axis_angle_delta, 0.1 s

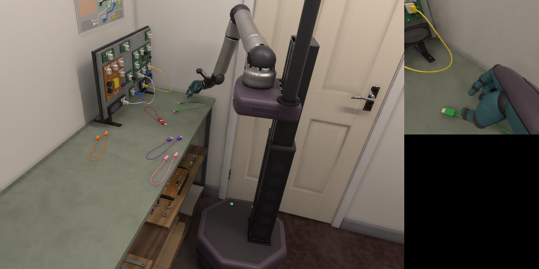R 431 -383 903, 58 20 -79, 36 -93 4, 14, tips 15 27 125, 15 67 126, 7 44 74, -10 40 66, -21 39 60. Base. Camera 144 1252 1667, 9 -84 -53, -99 -15 7

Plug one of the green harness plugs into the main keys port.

position: 2.1 2.1 -2.1; rotation: 0.16 -0.70 0.69 2.2; gripper: 1.3; thumb: 0.0 0.0 0.0; index: 0.0 0.0 -0.1; middle: -0.1 0.0 0.0; ring: 0.0 0.0 0.0; little: 0.0 0.1 0.0
